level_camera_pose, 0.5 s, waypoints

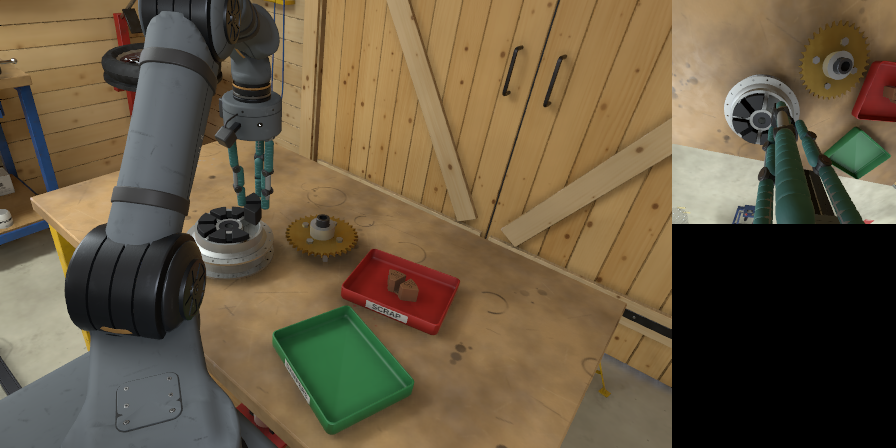R -121 449 776, 1 100 3, 93 -2 38, 37. Camera 1443, 4 54 84, 100 -8 0
R470612444501600503593498538037

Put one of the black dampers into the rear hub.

R468616446500600500591500541000
